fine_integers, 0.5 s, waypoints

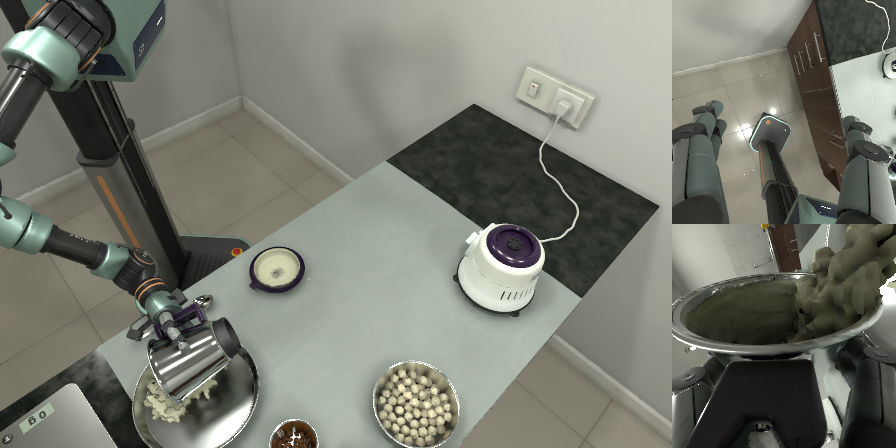R 344 -678 142, 71 -70 -9, 10 23 -97, 95, tips 0 -60 146, 12 53 147, -12 51 147. L 299 327 536, 40 -6 -91, 40 -89 23, 126, tips 0 75 145, 12 -74 147, -12 -74 147. Camera 606 -1009 940, -2 64 -77, 100 5 2
34376,-67832,14192,-5269,18557,-15401,9511,0,-6031,14575,1152,5321,14711,-1151,5057,14687,29887,32653,53585,28524,6809,5756,12610,0,7515,14544,1151,-7409,14653,-1152,-7409,14653

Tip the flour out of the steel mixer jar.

37988,-72224,14419,-4143,18637,-14661,8013,0,-2009,14294,1152,1906,14325,-1151,1598,14201,29876,32710,53576,28513,6810,5760,12610,0,7516,14543,1152,-7410,14652,-1151,-7410,14652
